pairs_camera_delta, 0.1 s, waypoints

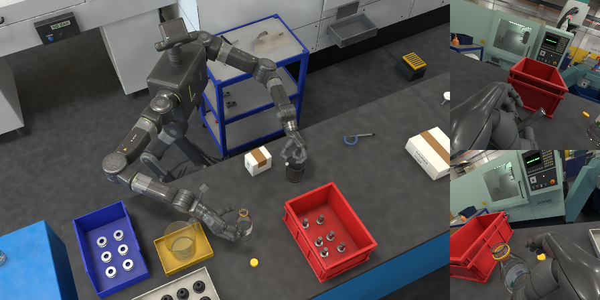R 46 270 1638, 79 8 61, 36 74 -56, 96, tips 15 -8 124, 21 103 125, 4 102 125, -13 103 122, -28 102 104. L 277 52 1808, -36 93 1, -81 -32 49, 23, tips 17 -20 106, 16 -74 107, 6 -43 74, -10 -40 66, -22 -39 59. Camera 1641, -5 -58 -81

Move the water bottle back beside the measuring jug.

R: position x=-41 y=-13 z=-45 rotation rx=+0.4 ry=-0.6 rz=-0.5 grip=+1 thumb thumb_x=+0 thumb_y=+0 thumb_z=+1 index index_x=+0 index_y=+0 index_z=+0 middle middle_x=+0 middle_y=+0 middle_z=+0 ring ring_x=+0 ring_y=+0 ring_z=+0 little little_x=+0 little_y=+0 little_z=+0 | L: position x=+12 y=-57 z=-9 rotation rx=+0.4 ry=-0.1 rz=+0.1 grip=+1 thumb thumb_x=+0 thumb_y=+0 thumb_z=+0 index index_x=+0 index_y=+0 index_z=+0 middle middle_x=+0 middle_y=+0 middle_z=+0 ring ring_x=+0 ring_y=+0 ring_z=+0 little little_x=+1 little_y=+0 little_z=-1
